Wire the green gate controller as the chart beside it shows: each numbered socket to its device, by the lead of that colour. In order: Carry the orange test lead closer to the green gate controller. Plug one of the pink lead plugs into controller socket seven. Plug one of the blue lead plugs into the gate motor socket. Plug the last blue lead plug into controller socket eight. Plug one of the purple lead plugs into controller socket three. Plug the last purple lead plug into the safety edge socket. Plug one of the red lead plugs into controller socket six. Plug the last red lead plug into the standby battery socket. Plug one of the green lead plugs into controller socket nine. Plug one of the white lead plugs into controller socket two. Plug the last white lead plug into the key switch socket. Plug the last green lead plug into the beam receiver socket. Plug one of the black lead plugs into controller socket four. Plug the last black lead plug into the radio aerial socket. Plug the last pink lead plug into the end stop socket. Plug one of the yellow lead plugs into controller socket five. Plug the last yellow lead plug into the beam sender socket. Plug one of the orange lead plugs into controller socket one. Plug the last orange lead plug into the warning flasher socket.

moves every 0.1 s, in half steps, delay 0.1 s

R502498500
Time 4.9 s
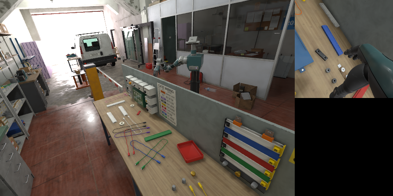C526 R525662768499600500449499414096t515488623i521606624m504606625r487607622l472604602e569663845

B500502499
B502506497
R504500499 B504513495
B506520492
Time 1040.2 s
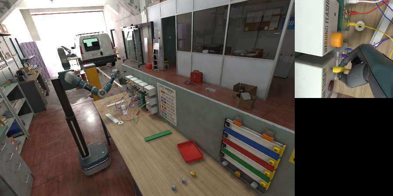C526 R417651695520546587523584450000t515536623i521558626m507545563r490542556l479541551e360649608

R501494506
hold
hold
hold
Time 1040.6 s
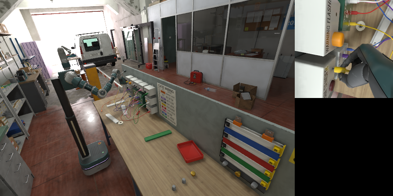C526 R417650695520545587523584451001t513536624i516558625m507545563r490542556l479541551e361649608

hold
R501496506
R503496508
R503494508
R504494509
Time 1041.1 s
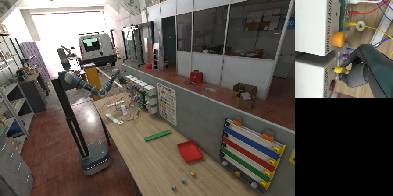C526 R418650695520546587523584451000t512537623i516559625m507545563r490542556l479541551e361648609

hold
hold
hold
R501496504t506515495i504479492
R496498501t506514495i504480492
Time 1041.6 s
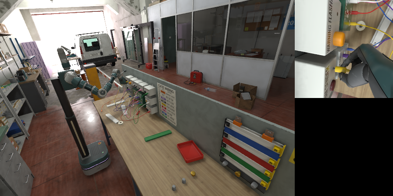C526 R418650696520546587523584450000t511537623i516559626m507545563r490542556l479541551e361648609

R494498499i503481493
R494498499t505513496
R494496499t504512496
R494496499i501482493
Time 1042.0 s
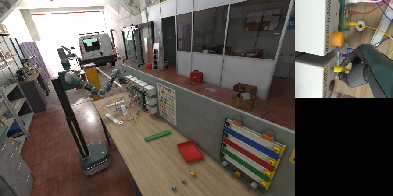C526 R417650695520545587523584451000t513537623i518559626m507545563r490542556l479541551e360649608

hold
Rt503511496i501485494
Rt503506498i500490497r500501499l500501500
Rt502505499i499492498r500501500
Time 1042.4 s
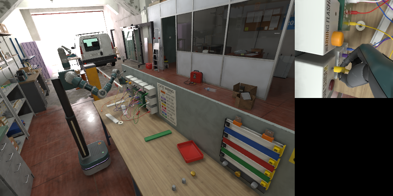C526 R417650695520545587523584451001t514536624i517558626m507545563r490542556l479541551e360649608

Rm500500501l500500501
R498498498r500500501
Rt502507498
hold
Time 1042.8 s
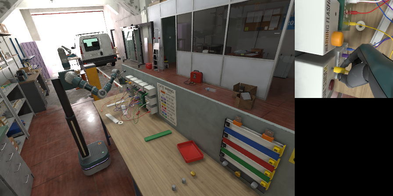C526 R417650695520545587523584451002t514534624i516558626m507545563r490543557l478542552e360649608

R496500501
hold
hold
hold
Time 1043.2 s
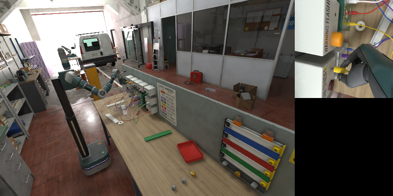C526 R417650695520545587523584451002t514534624i516558626m507545563r490543557l478542552e360649608

hold
hold
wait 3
R494498501
R494498499
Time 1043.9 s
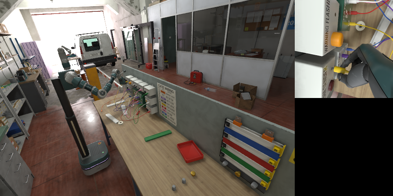C526 R417650695520545587523584451002t514534624i516558626m507545563r490543557l478542552e360649608

R494500503497502507500
R497500505494504511500t500507498i501492497m500500501r500499500
R497498507
R497498505498502502500
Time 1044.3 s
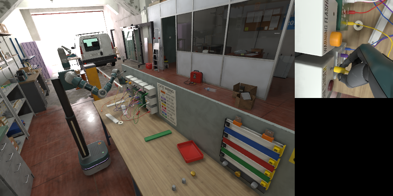C526 R417650695520548586519584449002t514534624i516558626m507545564r490543557l478542552e361648610

hold
R500498502
R501498504
R501498504
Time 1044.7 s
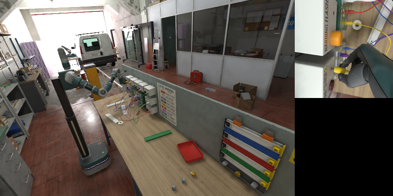C526 R417650695520548585518584448002t512534624i516558626m507545564r490542557l478542552e361648610

R501498504
Rt503507498
Rt504509498i502490497m500500499r499501499
Rt504511497i502489496l500500499
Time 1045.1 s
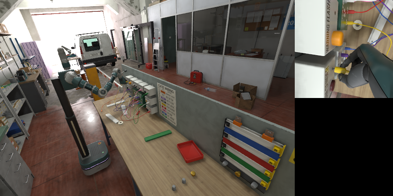C526 R417650696520549585518584448001t512535624i516558626m507545564r490542557l478542552e361647611

Rt503513496i502486495
R498498502495500497500t503514495i502485494
R500498502491500494500t504515495i503484494e510486500
R500498502488500492500
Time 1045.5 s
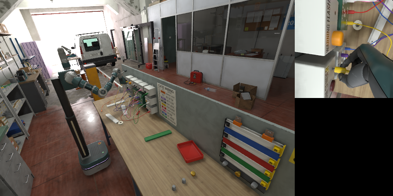C526 R417650696520549585518583447001t512535624i516558625m507545563r490543556l478542551e361647611

R500498502488500492500m500500499
hold
hold
hold
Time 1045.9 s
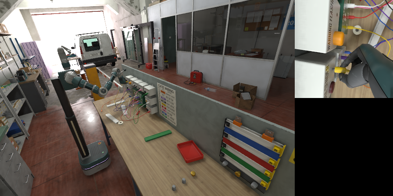C526 R417650696522554581522578442000t512536623i516558625m507545563r490543556l478542551e363645612

R501496504494504501500
R501496506489506504500t505516495i503482493
R501494508487506506500
R503494506487506506500
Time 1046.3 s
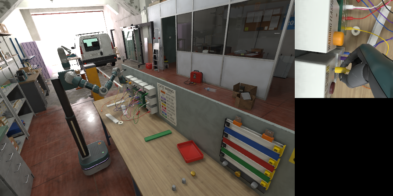C526 R418651696523558578520576438000t512536623i517558625m507545563r490543556l478542551e364644614

R503494504t504513495i501483493
hold
hold
R500496500
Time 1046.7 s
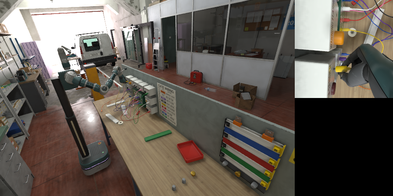C526 R418650697523563574516573433000t512541622i516554624m507545562r490543556l478542551e365641617

hold
hold
hold
R500498502
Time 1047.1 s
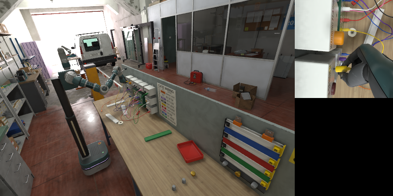C526 R418650696523563574516573433000t512541622i516554625m507545562r490543556l478542551e365641617

R500500502
R498502502
R498502502
hold
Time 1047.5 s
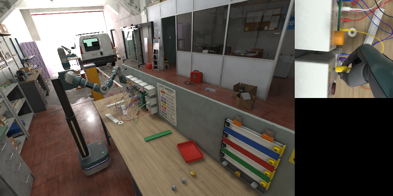C526 R418651697523563574516573433000t512541622i516553624m507545562r490543556l478542551e365641617

R500500502
hold
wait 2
R498498502
R499498504
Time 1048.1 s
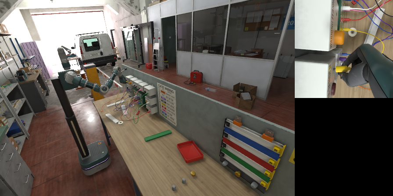C526 R418651697523563574516573433000t512541622i517552624m507545562r490543556l478542551e365642617

R499500506
hold
R499498504
hold
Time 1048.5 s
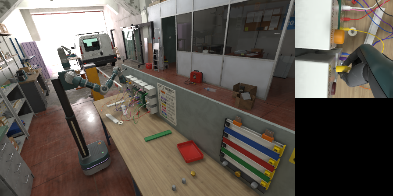C526 R418651697523563574516573433000t512542622i517552624m507545562r490543556l478542551e365642618

hold
hold
hold
R478498492
R456500483500498498500
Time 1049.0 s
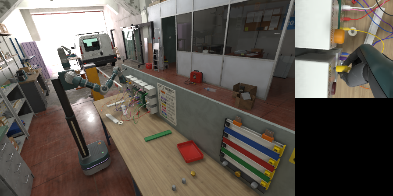C526 R418651698523563574516573433000t512542622i517552624m507545562r490543556l478542551e365642618

R434510483497492492500t504509497i502490496
R421522492496486487500t504507498i502492497r500500499
R424532509495478483500t503502500i500497499e481530471
R435538522494474479500t503504499i500495498e484522477
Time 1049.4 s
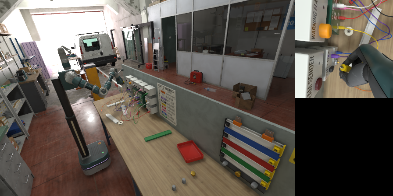C526 R406654695522563574523571433000t513542622i518550624m507545562r490543556l478542551e361648612

R444542528492474477500t503507498i501493497e485518482
R446540528492474479500t502500502i500500502m499499512r500497510l501497509
R463526519496482487500t502500502
Rt502501501
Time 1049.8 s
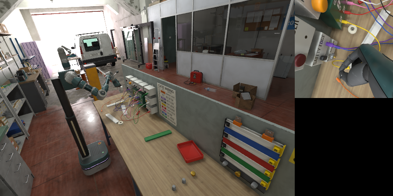C526 R394662700518564575545562436000t513541623i517551625m507544565r490542558l478541553e358652609

Rt502503499i500496498
R498500500500500500500t502508498i501493498m500500498r500501499l501501498
Rt501505499i500498499m500500497r500501498
hold
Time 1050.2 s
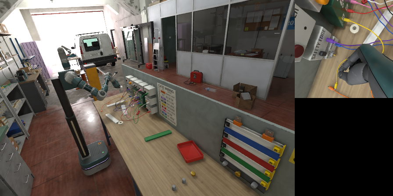C526 R392663701517563575549561437000t514539625i517549625m506544574r490540565l479539559e357653608

Rt502507498i501496498r500500499l500500499
R496498501m500500498r500500498l500500498
R494502503500498498500t502504499i501496499
R492512512497488494500t501499499i499501500m501500500r500500501l501500500
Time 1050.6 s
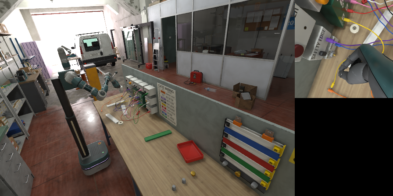C526 R392664701517564575549561437000t514541624i517552625m506544571r490541563l479539557e357653608

R487526521492476489500t501490500i498510501m500500503l500500502
R483538529489466484500t501487500i498514500m500500504r500500502l500499503
R480546536488458480500r500500502l500500502
R476550539488454480500r500500502
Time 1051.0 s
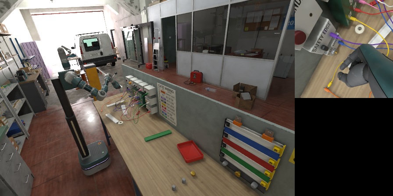C526 R390669704511566574562554443003t515533624i516560626m506544573r490541564l478539558e357653608

R476550539488454480500e506494499
R479552540488454478500l500500501
R483552540488454478500
R485554541490454479500
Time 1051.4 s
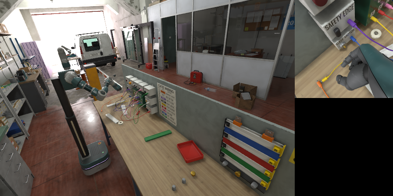C526 R386680712497572569585538464012t515528624i515566626m506544574r490540566l478539559e357652608

R489554543492454479500
R496558545494454479500
R502562546498454478500e505492519
R510566547500452480500
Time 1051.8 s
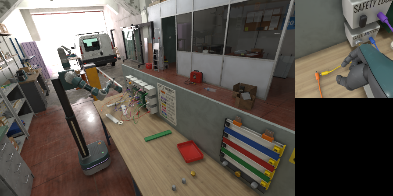C526 R384692721486578561597523493012t515528624i515566626m506544574r490541566l478539560e357652610

R516566546501454482500
R516562544503458483500
R513552538503462485500
R511538528502472489500
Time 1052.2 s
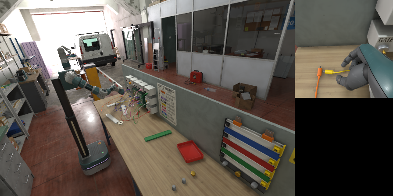C526 R386706730478580555596509525012t515528624i515566626m506544574r490541566l478539560e358650617

R507522517501484492500
R501508508501494496500
hold
hold
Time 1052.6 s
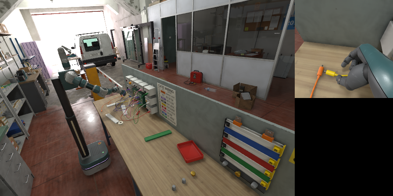C526 R388712734475581553592503539012t515528624i515566626m506544574r490541566l478539560e358649622

R496500501500500500500
hold
hold
R498498500
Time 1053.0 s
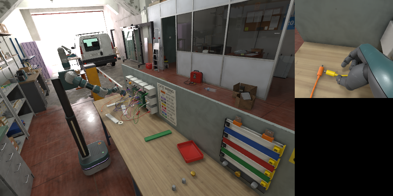C526 R388712734475581553592503539012t515528624i515566626m506544574r490541566l478539560e358649622

hold
R495504507
R489514518500500498500
R483526529
R482536536502500498500
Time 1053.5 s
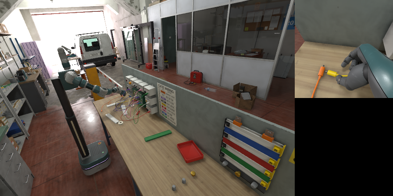C526 R387714737475581553592503539012t515528624i515566626m506544574r490541566l478539560e357649624

R487538527
R491532516
R495522505500500498500
R496514501
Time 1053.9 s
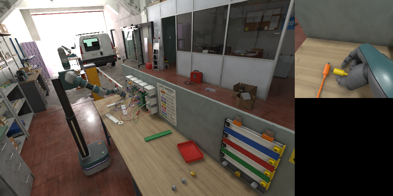C526 R385721742475581553592502539012t515528624i515566626m506544574r490541566l478539560e352652632

R498508498
hold
R496500501
Re505492505
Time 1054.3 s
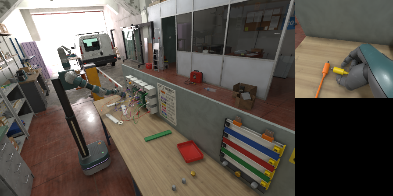C526 R385723742476581553592501539012t515528624i515565626m506544574r490541566l478539560e351653633

hold
Ri499501500
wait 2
Rt500501500i499499500
Rt500505500i500495500
hold
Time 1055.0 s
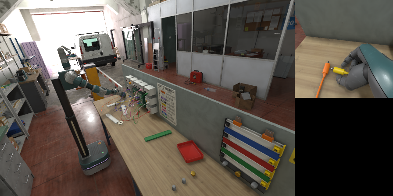C526 R385723742476581553592502539012t515528624i515566626m506544574r490541566l478539560e351652633

Rt500504500i501494500
Rt500504500i501494500
Rt500504500i501494500
Rt500501500i500498499
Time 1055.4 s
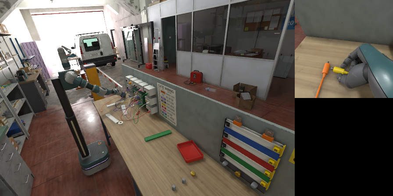C526 R385723742476581553592502539004t515533624i516560626m506544574r490541566l478539560e351652633

Rt501504498i501494497l501500499
R496502501t501509497i502490496m500500497r500500497l501500497
Rt500507498i501493498
Rt500505499i500495499m500500497r500500497l501500497
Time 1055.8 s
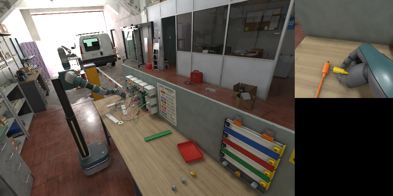C526 R385723742476581553592502539003t515533624i516558625m506544573r490540565l479539559e351652633

Rt500506498i500494498m500500497r500500497l500500498
Rt500507498i501493498m500500497l500500498
Rt500509497i501492497m500500497r500500497l500500498
Rt501510497i502491497m500500497l501501498
Rt501512497i502489497m500500497r500501497l501501498
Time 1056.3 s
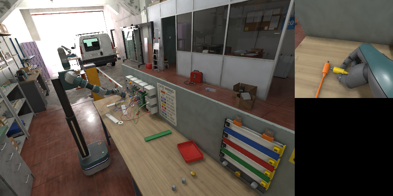C526 R385723742476581553592502539003t515533624i516558625m506544568r490540560l479539555e351652633

R496482499t501514496i502487496m500500497l500501498
R495458497m500500497r500501498
R496428491503508504500t501511497i501489496r500501498l500501498
R495406483504518509500t501507498i501493498m500501498
